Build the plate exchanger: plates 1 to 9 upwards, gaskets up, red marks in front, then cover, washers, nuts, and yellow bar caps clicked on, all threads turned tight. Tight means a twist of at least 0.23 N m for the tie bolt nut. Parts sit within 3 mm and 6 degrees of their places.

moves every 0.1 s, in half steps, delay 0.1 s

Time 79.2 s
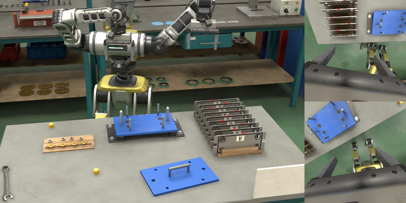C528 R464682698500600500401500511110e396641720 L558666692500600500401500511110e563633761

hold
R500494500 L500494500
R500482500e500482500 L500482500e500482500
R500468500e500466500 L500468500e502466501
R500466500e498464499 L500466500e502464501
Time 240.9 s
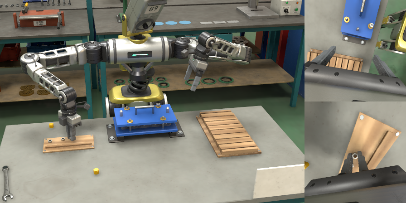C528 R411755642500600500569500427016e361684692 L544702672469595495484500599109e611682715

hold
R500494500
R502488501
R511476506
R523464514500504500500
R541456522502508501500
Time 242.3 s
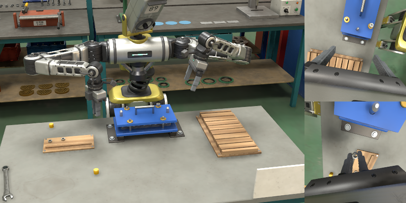C528 R441731659499600500558500419016e371679675 L544702672469595495484500599109e611682715

R587468548502510501500e582468426
R587484548502512501500
R584498545500512500500
R571510539501508498500
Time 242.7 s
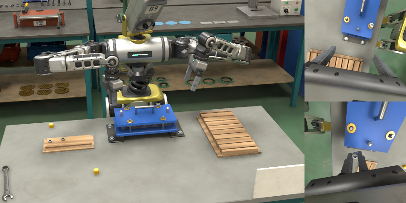C528 R459725669499600500552501414016e388673660 L544702672469595495484500599109e611682715

R555518531501506498500
R534518520
R518514508
hold
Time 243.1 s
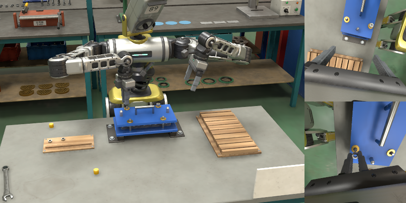C528 R472728676499600500547500412016e404673652 L544702672469595495484500599109e611682715

hold
hold
R500506500
R500510500
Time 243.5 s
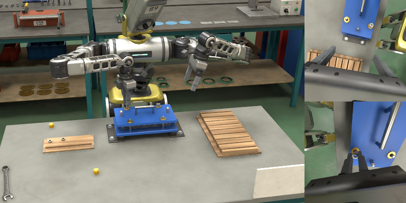C528 R472728676500600500547500412016e404673652 L544702672469595495484500599109e611682715

R498514499
R497514501
R499514502
R500512500
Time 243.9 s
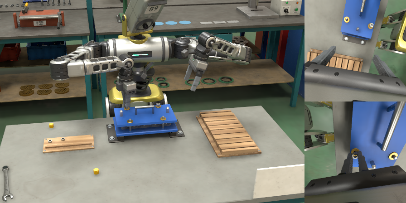C528 R472731676500600500548500412016e404675651 L544702672469595495484500599109e611682715

R499512502
R499508502
hold
R499504502500500500510
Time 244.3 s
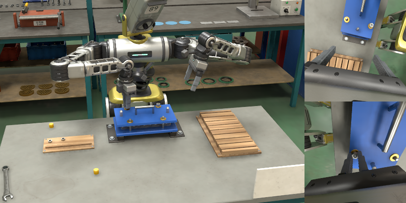C528 R472733676500600500548500412016e404676651 L544702672469595495484500599109e611682715

hold
hold
hold
R500498500
R500494500
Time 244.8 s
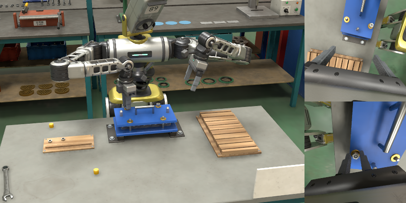C528 R472733676500600500548500412026e404676651 L544702672469595495484500599109e611682715

R498488499
R491478495
R480468489500498500500
R460466480500496500500
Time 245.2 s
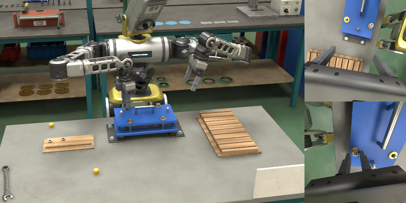C528 R470729675500600500548500412026e401674653 L544702672469595495484500599109e611682715

R440472472502494501500
R423486464502494501500e410500554
R415502459500494500500
R411518456500494500500
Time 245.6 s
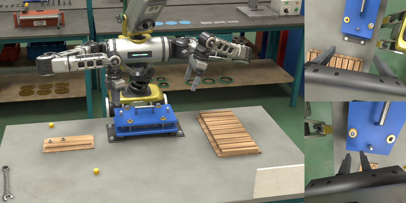C528 R457725669500600500551500414026e388673660 L544702672469595495484500599109e611682715

R411530456
R411536456499496502500
R413540458497494501500
R413542458498492499500
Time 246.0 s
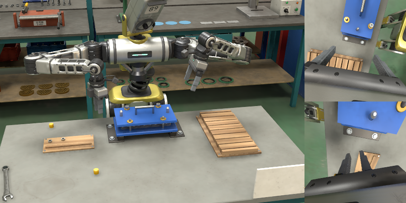C528 R438731659500600500554500416026e370679676 L544702672469595495484500599109e611682715

R413542456500494500500
R413542456499494502500
R415542457499494502500
R417542460500494500500
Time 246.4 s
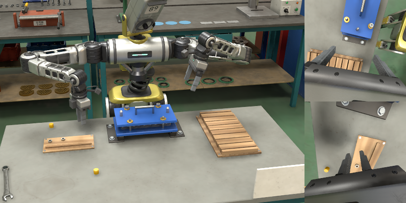C528 R420741650500600500558500418026e362682691 L544702672469595495484500599109e611682715

R420542461500494500500
R433540467497494501500
R451538475497494501500
R471534486
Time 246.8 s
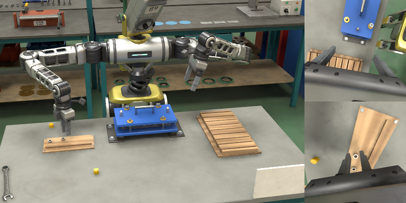C528 R403750642500600500562500421026e359683698 L544702672469595495484500599109e611682715

R485530493500496500500
R497520497
R501512498
hold
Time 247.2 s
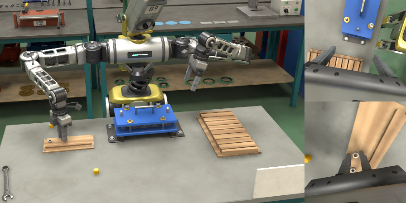C528 R401755641500600500563500423026e359684697 L544702672469595495484500599109e611682715

hold
hold
R502500501500500500474
hold
R500500500
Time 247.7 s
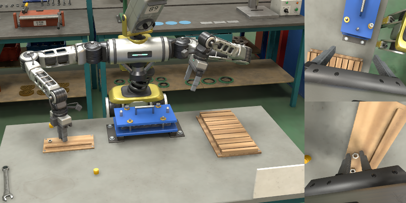C528 R401755641500600500563500422016e359684697 L544702672469595495484500599109e611682715

hold
R500498500
R500492500
R508480501500502500500
R522470503500504500500
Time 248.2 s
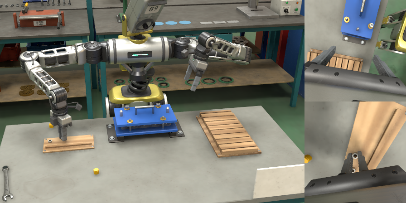C528 R402754641500600500563500422016e359684697 L544702672469595495484500599109e611682715

R543462504500508500500
R566456505500510500500e512492464
R584452507500512500500e519488449
R596452509500514500500
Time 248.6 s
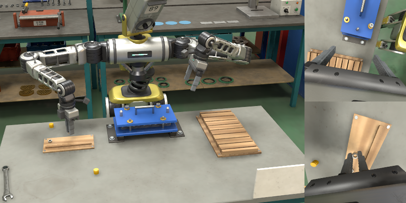C528 R413746642500600500558500419016e361683693 L544702672469595495484500599109e611682715

R602454511500514500500
R604454509500514500500
R604454509501514498500
R604454509501514498500e563476424
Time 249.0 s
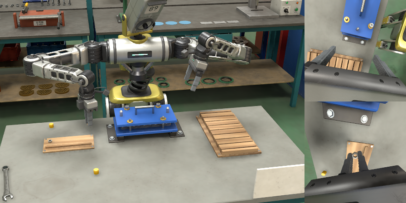C528 R434736644499600499549500413016e368681679 L544702672469595495484500599109e611682715

R604456509500514500500
R604460509500514500500
R606464510501514498500
R606468510501514498500
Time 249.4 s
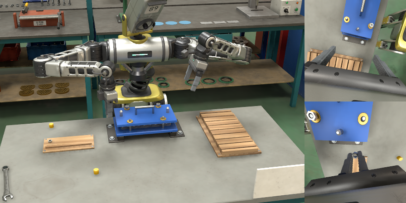C528 R457727646500600500540500409016e384676663 L544702672469595495484500599109e611682715

R609476509500514500500
R613484510500514500500e603478456
R613492510501512498500e608480466
R613498510501512498500
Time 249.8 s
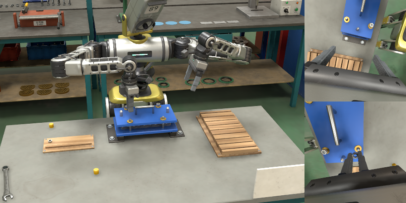C528 R483722649499600500530500405016e411671650 L544702672469595495484500599109e611682715

R611506509500514500500
R608516511498514499500
R596524511499512497500
R578528507499510497500
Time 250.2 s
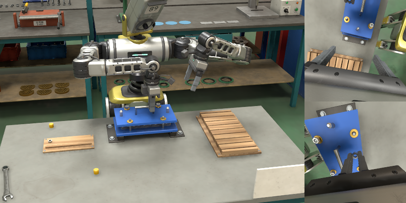C528 R503724651499600500521500402016e429671647 L544702672469595495484500599109e611682715

R554524503
R531516502500502500500
R513510500
hold
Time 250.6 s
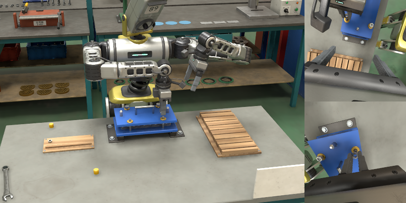C528 R514728652500600500517500402016e442674648 L544702672469595495484500599109e611682715

R500500500
hold
hold
R500506500
R500512500
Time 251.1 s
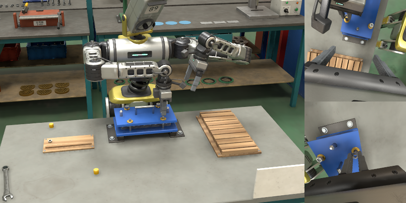C528 R514728652500600500518500402016e442674648 L544702672469595495484500599109e611682715

R500518500e500502500
R500518500
R500514500
R499512502
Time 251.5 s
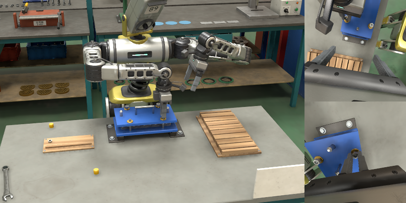C528 R514732651500600500518500402016e442675648 L544702672469595495484500599109e611682715

hold
R499502504500500500510
hold
hold
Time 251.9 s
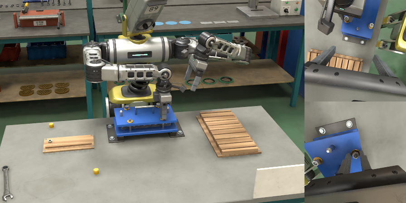C528 R514733652500600500518500402026e442676648 L544702672469595495484500599109e611682715

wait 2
R501494498
R498488499
R486478497500502500500
R470470496500504500500
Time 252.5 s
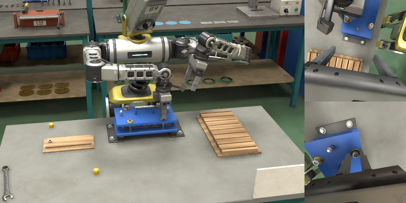C528 R514732652500600500518500402026e442675648 L544702672469595495484500599109e611682715

R445466494500506500500
R423468491500508500500
R404472489500508500500
R392478487502508501500e398488510
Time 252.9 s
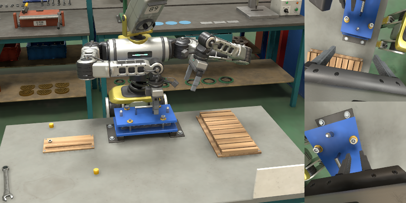C528 R503725650500600499513499401026e431672647 L544702672469595495484500599109e611682715

R388488488502508501500e391494518
R389498486500508500500e390502527
R388510488500508500500e396510535
R386518487501508503500
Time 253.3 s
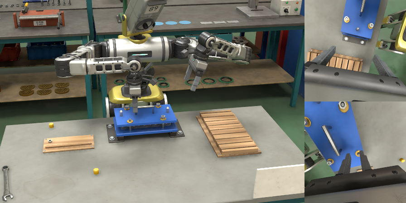C528 R477722647501600500507499400026e401672653 L544702672469595495484500599109e611682715

R389522486501508503500
R389526486500508500500
R391530487500508500500
R391534487499508502500
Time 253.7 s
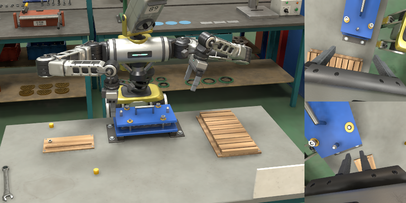C528 R456727645501600500502500400026e385676662 L544702672469595495484500599109e611682715

R392536487499508502500
R392536487500508500500
R392536487500508500500
R392536487499508502500
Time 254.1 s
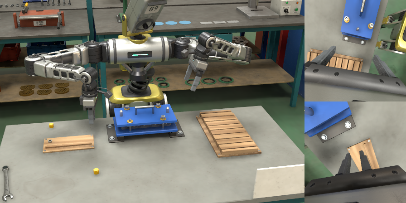C528 R432734642501600500496500400026e369680678 L544702672469595495484500599109e611682715

R392536487499508502500
R392538487500508500500
R392538487500508500500
R399536487499508502500
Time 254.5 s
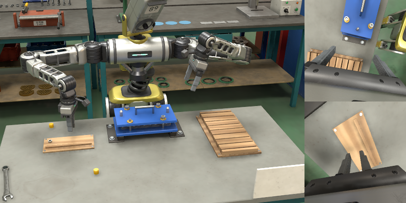C528 R406743639501600500489500401026e360683696 L544702672469595495484500599109e611682715

R413536490499508502500
R433538492500508500500
R458536494500506500500
R480530497500504500500
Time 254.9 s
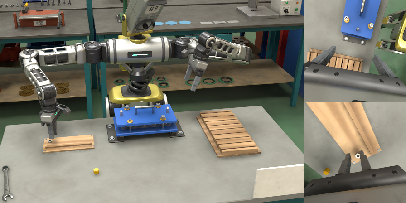C528 R389751637501600500483500401026e358683701 L544702672469595495484500599109e611682715

R494522500
R498514499
hold
hold
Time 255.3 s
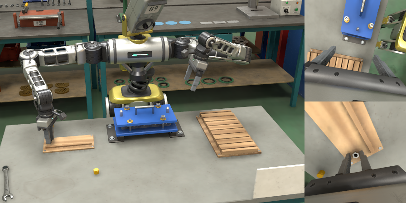C528 R388755637501600500482500402026e358683701 L544702672469595495484500599109e611682715

R502500501
hold
R500500500500502500474
hold
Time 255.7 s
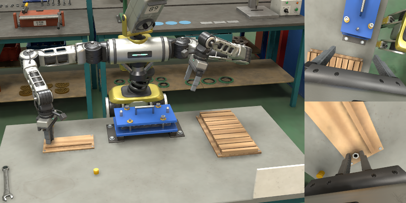C528 R388755637500600500482500402026e358683701 L544702672469595495484500599109e611682715

hold
hold
hold
R500494500
R504486501500496500500
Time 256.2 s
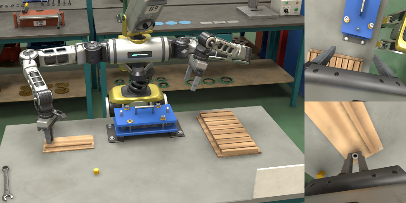C528 R388755637500600500481500402016e358683701 L544702672469595495484500599109e611682715

R515476501500480500500
R531466502500460500500
R556460504500436500500
R576458506500418500500e509492473 L500502500502498501500e501500498
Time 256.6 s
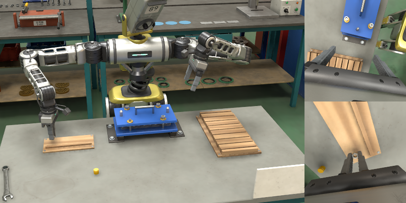C528 R392749637500600500502500400016e358683700 L544702672469595495484500599109e611682715

R592460509500410500500e514492458 L495506496507482498500e497496489
R600462510500408500500e519492449 L488510492512462496460
R604464509500408500500e525494439 L476518484519438494460
R606464510500408500500 L468526477524420491460
